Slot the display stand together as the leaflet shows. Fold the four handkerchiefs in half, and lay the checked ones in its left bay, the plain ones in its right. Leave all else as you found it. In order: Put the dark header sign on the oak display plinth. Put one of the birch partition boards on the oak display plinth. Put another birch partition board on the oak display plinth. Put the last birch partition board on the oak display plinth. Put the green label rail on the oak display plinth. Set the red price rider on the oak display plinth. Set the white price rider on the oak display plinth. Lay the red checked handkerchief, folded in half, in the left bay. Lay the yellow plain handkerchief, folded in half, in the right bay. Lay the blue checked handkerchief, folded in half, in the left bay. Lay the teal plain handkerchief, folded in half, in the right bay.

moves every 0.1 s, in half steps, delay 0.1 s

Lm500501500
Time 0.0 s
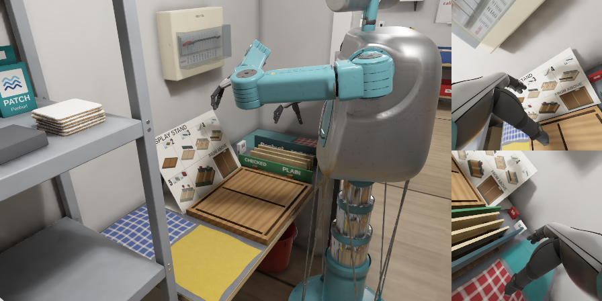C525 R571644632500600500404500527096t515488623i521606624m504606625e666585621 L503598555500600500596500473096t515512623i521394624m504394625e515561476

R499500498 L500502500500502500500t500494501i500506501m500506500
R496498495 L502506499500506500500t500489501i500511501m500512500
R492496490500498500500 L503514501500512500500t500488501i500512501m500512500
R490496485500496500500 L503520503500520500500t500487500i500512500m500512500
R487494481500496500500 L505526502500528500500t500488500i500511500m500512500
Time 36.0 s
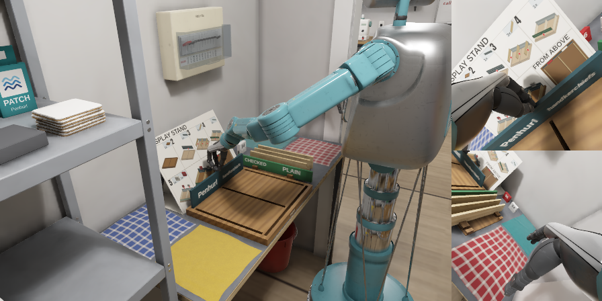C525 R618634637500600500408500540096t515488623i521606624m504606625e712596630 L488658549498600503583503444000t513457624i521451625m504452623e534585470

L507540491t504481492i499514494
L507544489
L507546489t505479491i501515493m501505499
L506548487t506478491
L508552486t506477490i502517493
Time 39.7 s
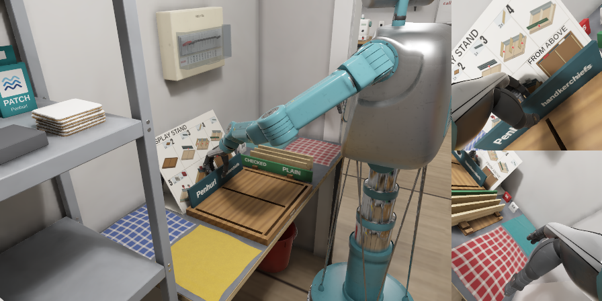C525 R618634637500600500408500540096t515488623i521606624m504606625e712596630 L487664549500600500583500444037t515479624i521427625m504427625e534588473

hold
Lt500495500i500504500m500505500
hold
Lm500505500
Lt500497500i500504500m500505500
Lt500497500m500505500
Lt500497500i500504500m500505500
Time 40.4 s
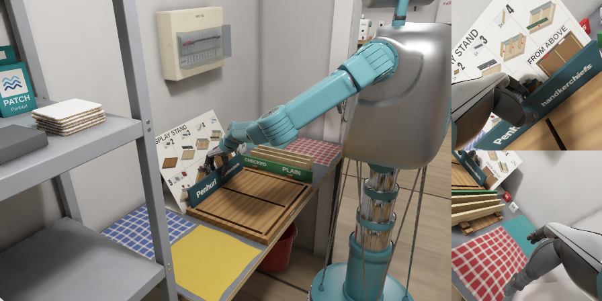C525 R618634637500600500408500540096t515488623i521606624m504606625e712596630 L487664549500600500583500444026t515474624i521432625m504434625e534588473

Lt500497500i500504500m500505500
Lt500497500i500504500m500505500
Lt500496500i500504500m500505500
Li500504500m500505500
Lt500496500i500504500m500505500
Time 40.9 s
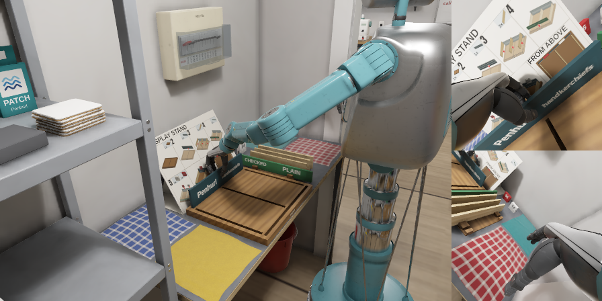C525 R618634637500600500408500540096t515488623i521606624m504606625e712596630 L487664549500600500583500444014t515469624i521438625m504441625e534588473

Lt500496500i500504500m500505500
Lt500496500i500504500m500505500
Lt500501500i500504500m500501499
Li500504500m500500499
Li500505500
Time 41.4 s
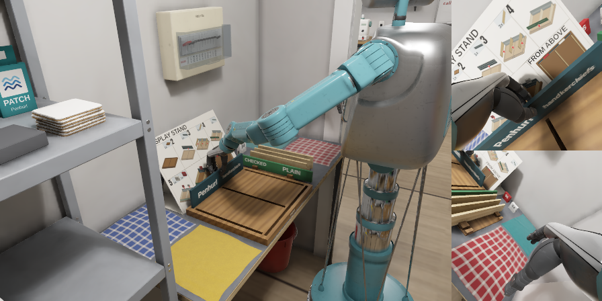C525 R618634637500600500408500540096t515488623i521606624m504606625e712596630 L487664549500600500583500444008t515467625i521444625m504445626e534588473

Li500505500
Lt500495499i500501499m500501499
Lt501490498i499502498m500502499
Lt501487496i499504497m500503498
Lt501489497m500503499
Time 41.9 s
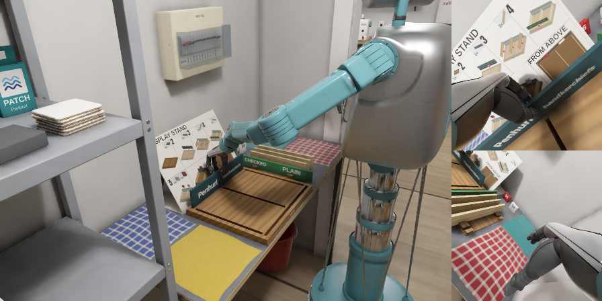C525 R618634637500600500408500540096t515488623i521606624m504606625e712596630 L487664549500600500583500444006t515466624i521446625m504446625e534588473

L502500499i499507498m501504499
hold
L504500499
hold
hold
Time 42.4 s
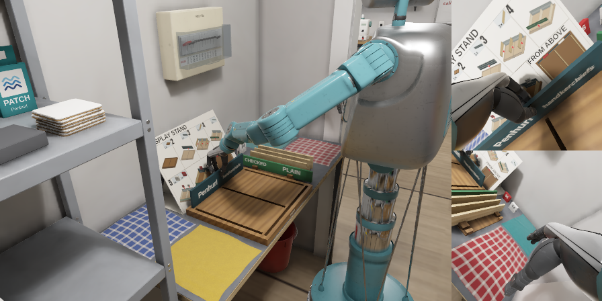C525 R618634637500600500408500540096t515488623i521606624m504606625e712596630 L488664549500600500583500444005t515466624i520446625m505446625e534588472

L502500499
hold
hold
hold
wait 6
L500500500498498501500
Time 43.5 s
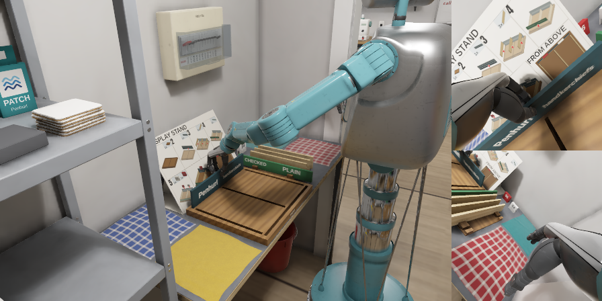C525 R618634637500600500408500540096t515488623i521606624m504606625e712596630 L488664549500600500583500444005t515466624i520446625m505446625e534588472

L498500501
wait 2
L500500500
Li500506498m500504498
Lt501493498i500504498m500503498
Lt500498499i500501499m500501499
Lt500501500i500499500m500499500
Lt500501500i500499500m500498500
Lt500502500i500498500m500498500
Lt500502500i500497500m500497500
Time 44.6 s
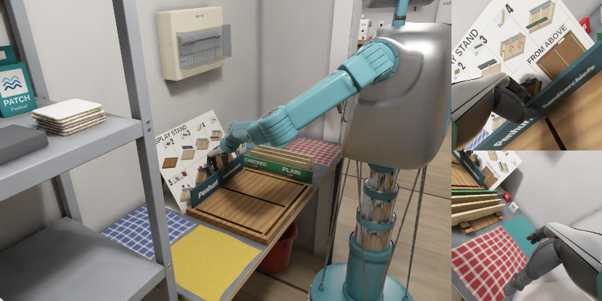C525 R618634637500600500408500540096t515488623i521606624m504606625e712596630 L488664549500600499583500445009t515468624i521445625m505444625e534588473

Lt500505500i500493500m500493500
Li500492500m500492500
Lt500501500
hold
hold
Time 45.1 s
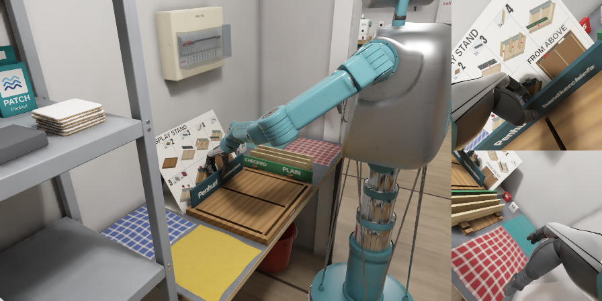C525 R618634637500600500408500540096t515488623i521606624m504606625e712596630 L488664549500600499583500445021t515471624i521436625m505436625e534588473

hold
L500490500
L500478500
L503458501502502499500
L506444504501504497500
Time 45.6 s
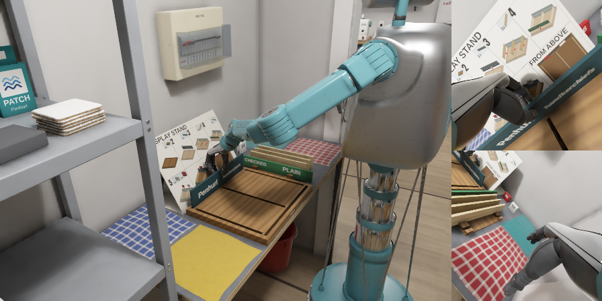C525 R618634637500600500408500540096t515488623i521606624m504606625e712596630 L488659549500600500583500444020t515471624i521436625m505435625e534586471

L518450513499512498500
L534470523500522500500e492480495
L547488529500528500500
L554496535500532500500
R500500500 L559498538500534500500
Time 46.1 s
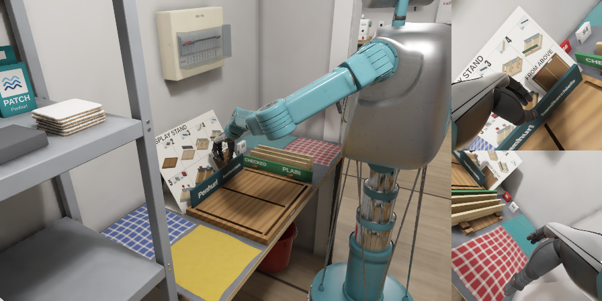C525 R618634637500600500408500540096t515488623i521606624m504606625e712596630 L498652555500600500570500428020t515471624i521436625m505435625e532582470

L559498538500534500500
L559498538501534497500
L557498539501532497500
L557498539500532500500
L557498539500534500500
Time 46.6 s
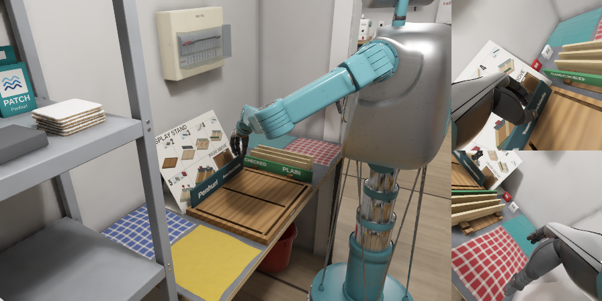C525 R618634637500600500408500540096t515488623i521606624m504606625e712596630 L513651565500600500545500410020t515471624i521436625m505435625e532583474

L559498538500534500500
L557498539500534500500e494494530
L552500536500534500500
L549502535500534500500
L552502536499532498500
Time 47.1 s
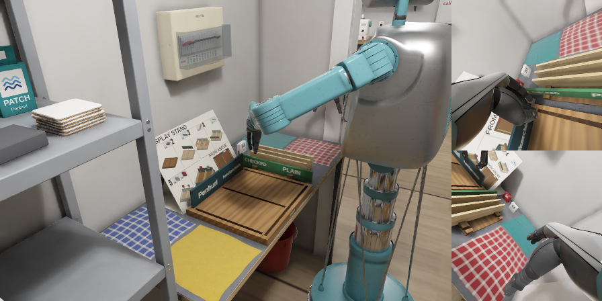C525 R618634637500600500408500540096t515488623i521606624m504606625e712596630 L528651575500600500514500401020t515471624i521436625m505435625e530583482

L553504538499532498500
L555506546502534499500
L561508550502534499500
L561508550500534500500
L559510550500534500500
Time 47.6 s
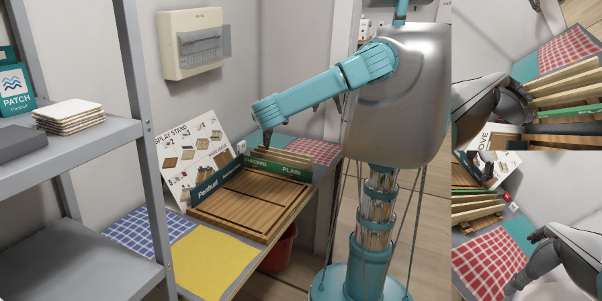C525 R618634637500600500408500540096t515488623i521606624m504606625e712596630 L544653587500600500482500402020t515471624i521436625m505435625e531584495

L555514550500532500500
L554514548500532500500
L554514548500534500500e520506565
L552514547500534500500e524506566
L543514540502528499500
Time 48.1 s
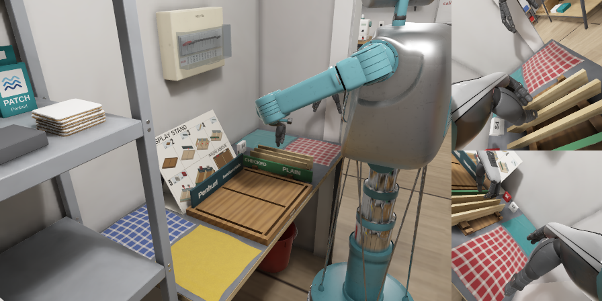C525 R618634637500600500408500540096t515488623i521606624m504606625e712596630 L558657601500600500453500412020t515471624i521436625m505435625e537587513

L532518529502522499500
L520530518500514500500
L511536511
L504532505
L503520501
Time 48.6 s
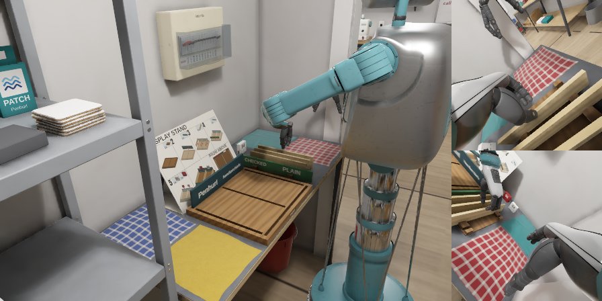C525 R618634637500600500408500540096t515488623i521606624m504606625e712596630 L564664605501600500443500418020t515471624i521436625m505435625e543591520

L500510500
hold
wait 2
L499502498t500499500
L500504500t501495499i500502500m500501500
L500508500t500498500i500501500
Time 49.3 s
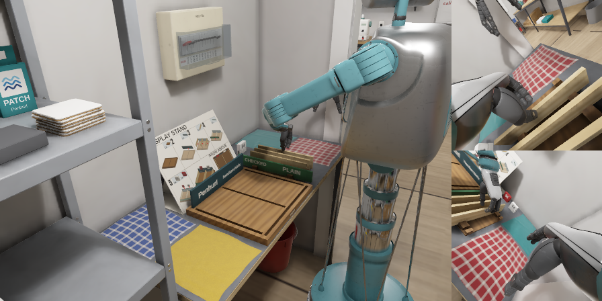C525 R618634637500600500408500540096t515488623i521606624m504606625e712596630 L564665605500600500444500417020t515470624i521436625m505435625e544592521

L500512500t500498500
L500514500t500495499i500503499m500501500
L500516500t500501500i501500500m499500500
L498516501t500497500i500502500m500501500
L498516501501500502500t500502501i500500501
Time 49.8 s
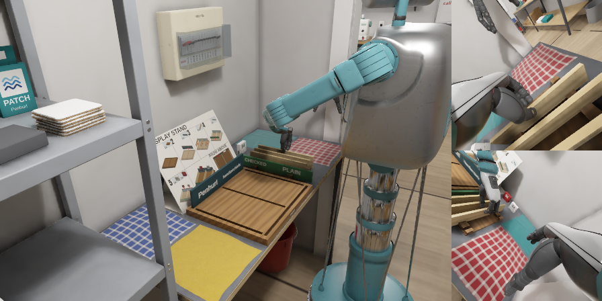C525 R618634637500600500408500540096t515488623i521606624m504606625e712596630 L563669605501600500444500417014t515467624i521438625m504437625e546594521

L500514500t500498500i500501500
L500508500t500502500i500499500m500501500
hold
Li500499500
hold
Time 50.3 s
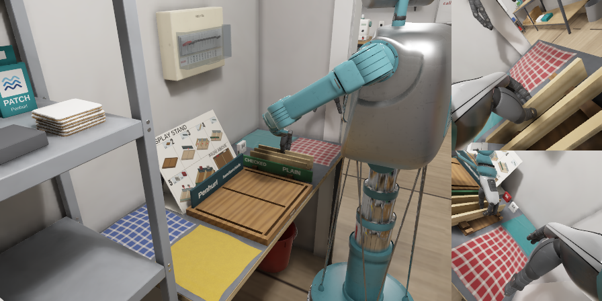C525 R618634637500600500408500540096t515488623i521606624m504606625e712596630 L563671606500600500444500417015t515468624i521438625m504438625e547595522

L500500500
Lt500498500i500502500m500502500
Lt500496500i500504500m500504500
Li500504500m500504500
Lt500496500i500504500m500504500
Lt500496500i500504500m500504500
Lt500501500i500505500m500505500
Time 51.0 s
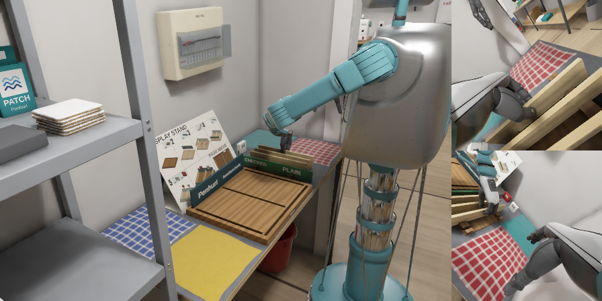C525 R618634637500600500408500540096t515488623i521606624m504606625e712596630 L563671606500600500444500417007t515464624i521443625m504443625e547595522

Lt500498499i500501499m500500499
L500502500t501492497i500503498m500501499
Lt501486496i500505498m500501499
Lt501486496i499507498m500503499
Lt501488496m500504498
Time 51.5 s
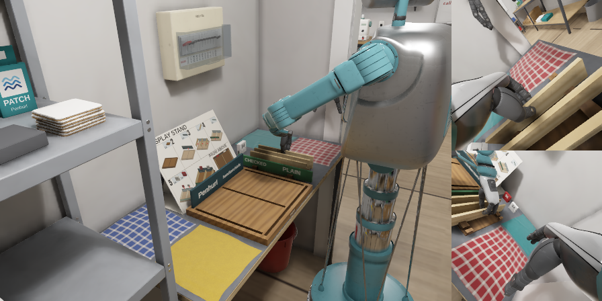C525 R618634637500600500408500540096t515488623i521606624m504606625e712596630 L563671606500600500444500417005t515462624i521443625m504443625e547595522

Li499508497m500505498
hold
hold
L500494500
L500486500
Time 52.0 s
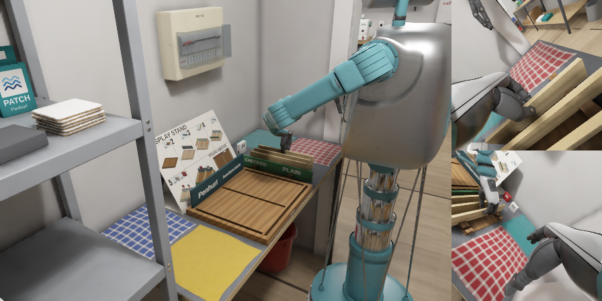C525 R618634637500600500408500540096t515488623i521606624m504606625e712596630 L563671605500600500444500417004t515463624i521444625m504443625e547595522

L500472500
L500460500
L500446500e473466495
L499436498
L494434483
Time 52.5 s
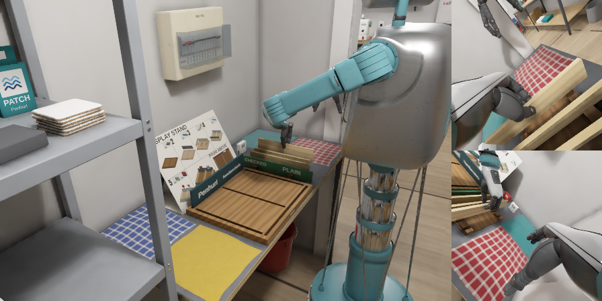C525 R618634637500600500408500540096t515488623i521606624m504606625e712596630 L563659605500600500444500417004t515463624i521444625m504443625e541588520

L491442465
L485464442
L481486426501498497500
L478496418
L476498419
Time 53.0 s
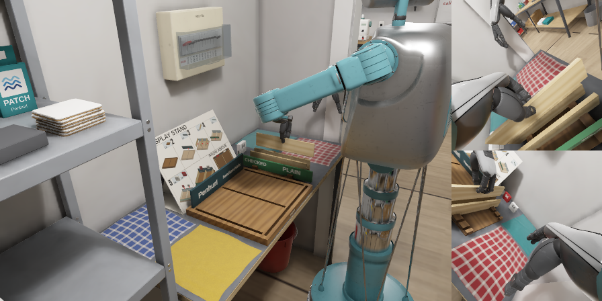C525 R618634637500600500408500540096t515488623i521606624m504606625e712596630 L559651590500600501445501417004t515463624i521444625m504443625e532584502

L471498421e483486425
L465498423e487482426
L458500426e492484428
L456502429e496488433
L455500429499500498500e499486434
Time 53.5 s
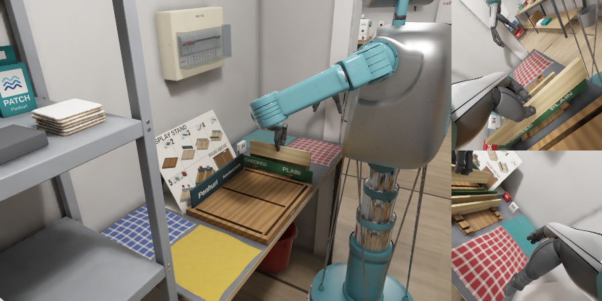C525 R618634637500600500408500540096t515488623i521606624m504606625e712596630 L549651569500600501445501417004t515463624i521444625m504443625e529580482

L453500430e502486437
L453502430e506486440
L455502429e509486443
L453500430e509484445
L453500430e511484449
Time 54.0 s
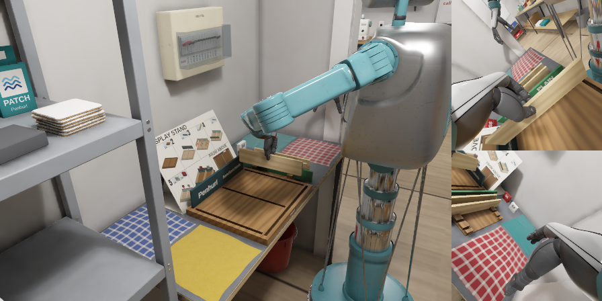C525 R618634637500600500408500540096t515488623i521606624m504606625e712596630 L537651550501600501445502417004t515463624i521444625m504443625e531576466

L453500430e512484453
L453500430
L455502429
L453500430
L453500430
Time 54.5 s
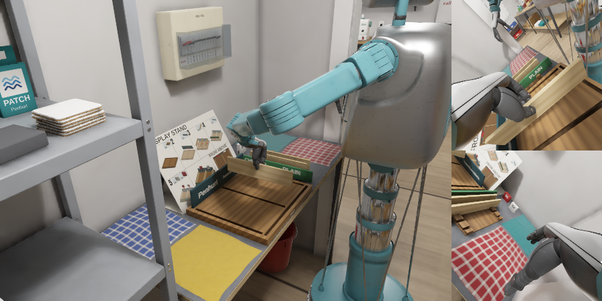C525 R618634637500600500408500540096t515488623i521606624m504606625e712596630 L524651531501600501445502417004t515463624i521444625m504443625e534573455

L455500429
L455502429
L453502430
L453500430
L453500430
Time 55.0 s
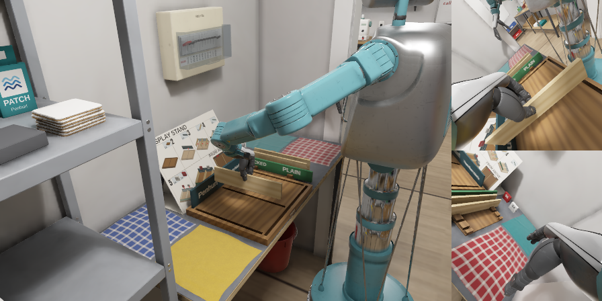C525 R618634637500600500408500540096t515488623i521606624m504606625e712596630 L511651512501600501445502417004t515463624i521444625m504443625e537570449

L455504429e500494496
L455508431e495498504
L455518438
L459528447
L469538462
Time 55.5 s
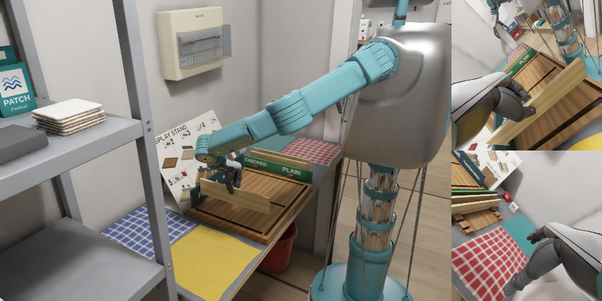C525 R618634637500600500408500540096t515488623i521606624m504606625e712596630 L499655495501600501445502417004t515463624i521444625m504443625e537572450

L478542476
L486538486
L493530492
L497522497
L497514499
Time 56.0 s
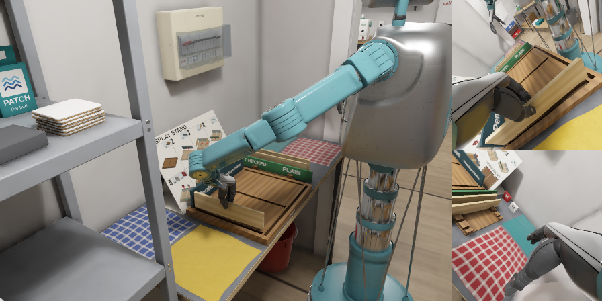C525 R618634637500600500408500540096t515488623i521606624m504606625e712596630 L496664491501600501445502417004t515463624i521444625m504443625e535579458

hold
hold
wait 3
L500500500
L500502500502502499500
L498502501504502499500
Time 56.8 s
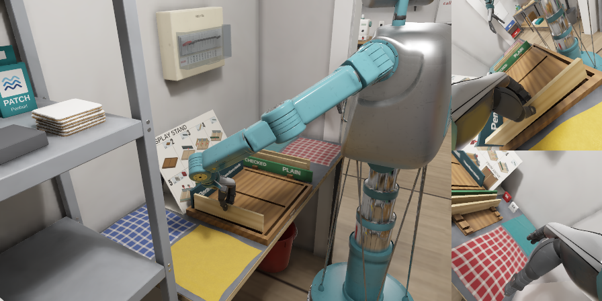C525 R618634637500600500408500540096t515488623i521606624m504606625e712596630 L495665491501600502444502417004t515463624i521444625m504443625e535580459

L498502501504502499500
L498502501503502497500
L498502501503502497500
L498500501504500499500
L498500501t500489496
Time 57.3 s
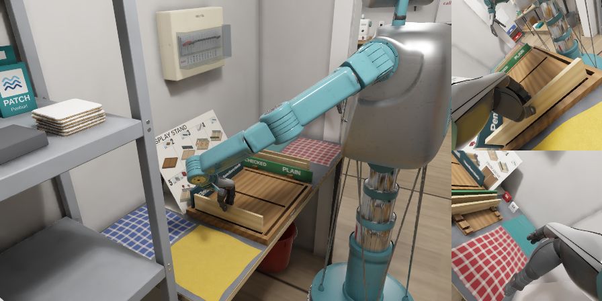C525 R618634637500600500408500540096t515488623i521606624m504606625e712596630 L495666491503600505443506418004t515463624i521444625m504443625e535582463

hold
L500500500500502500500
hold
hold
hold
L500502500
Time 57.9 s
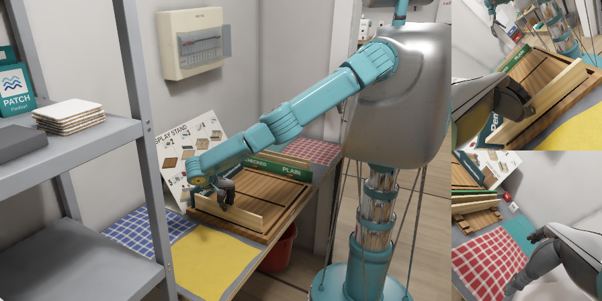C525 R618634637500600500408500540096t515488623i521606624m504606625e712596630 L495666491503600505442506418004t515463624i521444625m504443625e535583463

L500504500
L500506500
L500506500
L500506500
L500506500
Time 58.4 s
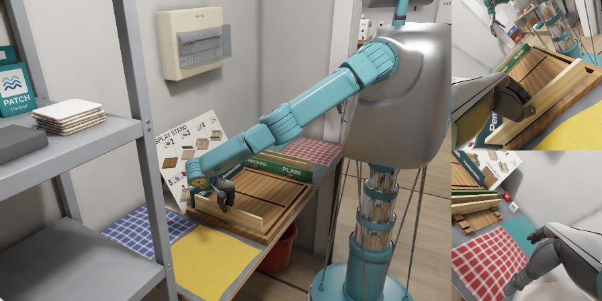C525 R618634637500600500408500540096t515488623i521606624m504606625e712596630 L495667491503600505442506418004t515463624i521444625m504443625e535584465

L500506500
L500506500
L500506500
L500506500
L500506500
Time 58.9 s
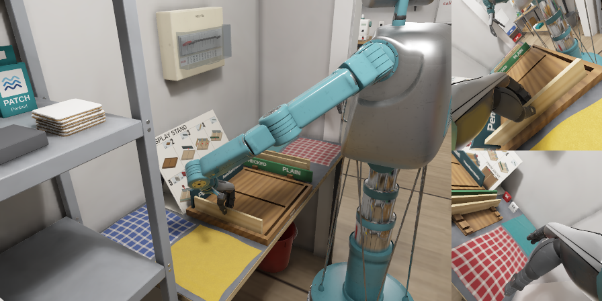C525 R618634637500600500408500540096t515488623i521606624m504606625e712596630 L495669491503600505442506418004t515463624i521444625m504443625e535586467

L500506500
L500506500
L500506500
L500506500
L500508500
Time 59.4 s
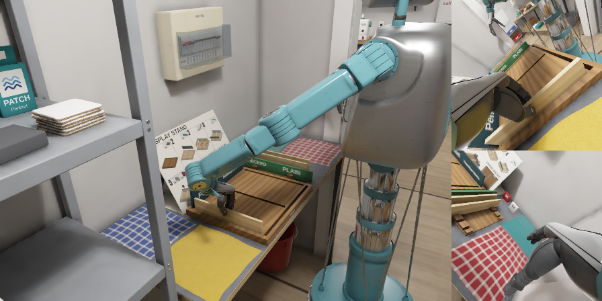C525 R618634637500600500408500540096t515488623i521606624m504606625e712596630 L495670491503600505443506418004t515463624i521444625m504444625e535587470

L500500500
hold
hold
hold
hold
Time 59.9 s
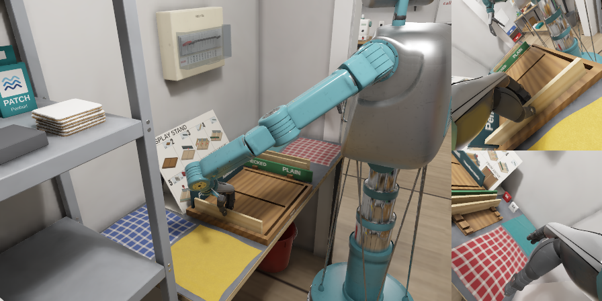C525 R618634637500600500408500540096t515488623i521606624m504606625e712596630 L495670491503600505442506418004t515463624i521444625m504443625e535587469

hold
Lt501492498i500505498m500504498
Lt500498499i500502499m500501499
Lt500501500i500499500m500499500
Lt500501500i500498500m500498500
Lt500501500i500498500m500498500
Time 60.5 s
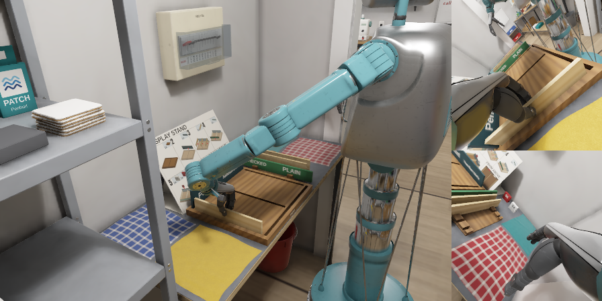C525 R618634637500600500408500540096t515488623i521606624m504606625e712596630 L495670491503600505442506418008t515465624i521442625m504442625e535587469

Lt500502500i500498500m500497500
Lt500502500i500498500
Li500498500m500498500
Li500498500m500498500
Lt501501500
hold
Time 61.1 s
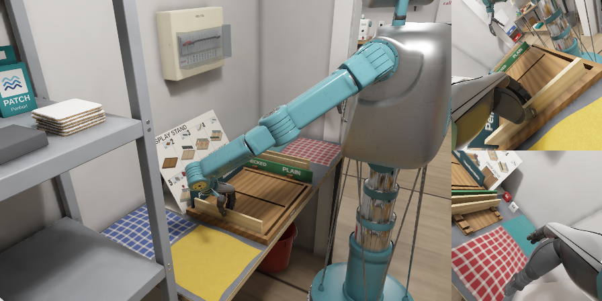C525 R618634637500600500408500540096t515488623i521606624m504606625e712596630 L495670491503600505442506418014t515467624i521439625m504438625e535587469

hold
L500498500t500501500
L500490500
L500478500
L501458504
L507444512
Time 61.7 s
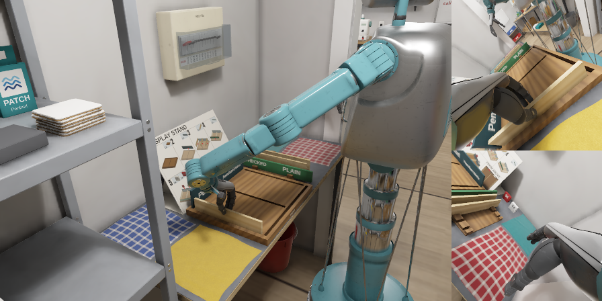C525 R618634637500600500408500540096t515488623i521606624m504606625e712596630 L495665491503600505442506418015t515468624i521439625m504438625e535582463

L524456540
L540478568
L550492582
L550496584500498500500e498490494
L548498584
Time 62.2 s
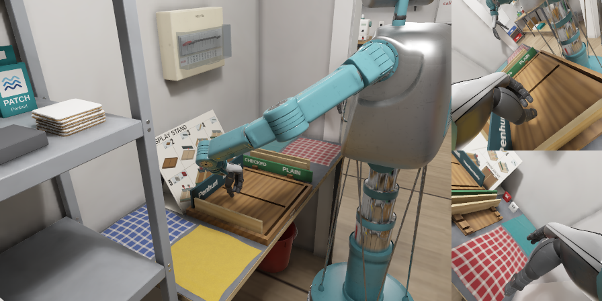C525 R618634637500600500408500540096t515488623i521606624m504606625e712596630 L505659508503600504443505418015t515468624i521439625m504438625e536576454

L548498584500500500500
L550500584
L550500584498500501500
L548500584
L548498584e487506535
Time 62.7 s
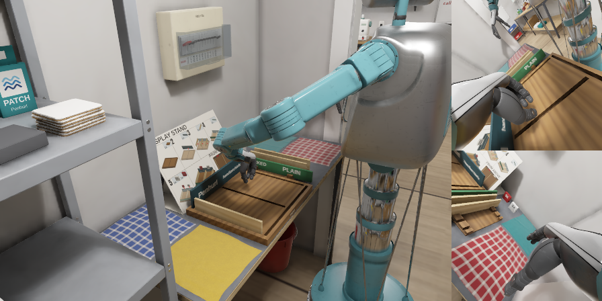C525 R618634637500600500408500540096t515488623i521606624m504606625e712596630 L518659531502600503443504418015t515468624i521439625m504438625e534578459

L548498584500500500500
L548498584
L550498582
L550498582498498501500
L548498584e491508561
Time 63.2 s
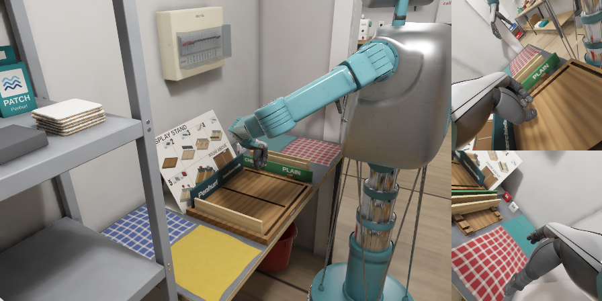C525 R618634637500600500408500540096t515488623i521606624m504606625e712596630 L532659553502600502444503418015t515468624i521439625m504438625e531581472

L548498584e492506565
L548500583501500502500
L550500582
L548498584
L548498584498500501500
